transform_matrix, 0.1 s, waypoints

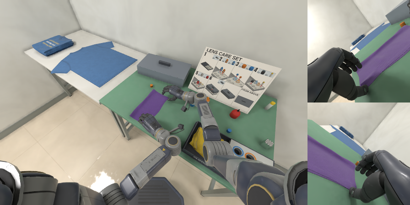R 659 -89 872, 36 46 -81, 50 64 58, 41, tips 15 19 124, 21 75 125, 4 75 125, -12 76 121, -28 77 109. L 457 37 872, 45 37 -81, -63 -51 -58, 42, tips 15 -18 125, 21 -75 125, 4 -75 125, -13 -76 122, -28 -78 110. Base. Head 0 52. Camera 109 -1 1498, 62 0 -78, 0 -100 0
right matrix: -0.787 0.501 0.360 0.659 0.617 0.642 0.456 -0.089 -0.003 0.581 -0.814 0.872; gripper: 0.041; thumb: 0.015 0.019 0.124; index: 0.021 0.075 0.125; middle: 0.004 0.075 0.125; ring: -0.012 0.076 0.121; little: -0.028 0.077 0.109
left matrix: 0.631 -0.633 0.448 0.457 -0.775 -0.512 0.369 0.037 -0.004 -0.580 -0.815 0.872; gripper: 0.042; thumb: 0.015 -0.018 0.125; index: 0.021 -0.075 0.125; middle: 0.004 -0.075 0.125; ring: -0.013 -0.076 0.122; little: -0.028 -0.078 0.110
base: 0.000 0.000 0.000
head: 0.000 0.900

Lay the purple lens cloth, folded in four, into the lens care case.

right matrix: -0.791 0.499 0.353 0.651 0.612 0.649 0.452 -0.089 -0.004 0.574 -0.819 0.891; gripper: 0.050; thumb: 0.015 0.014 0.124; index: 0.021 0.080 0.125; middle: 0.004 0.080 0.125; ring: -0.012 0.081 0.121; little: -0.028 0.083 0.109
left matrix: 0.631 -0.632 0.450 0.455 -0.776 -0.518 0.360 0.035 0.006 -0.576 -0.818 0.892; gripper: 0.050; thumb: 0.015 -0.013 0.125; index: 0.021 -0.080 0.125; middle: 0.004 -0.080 0.125; ring: -0.013 -0.081 0.122; little: -0.028 -0.083 0.110
base: 0.000 -0.001 0.001
head: 0.002 0.898
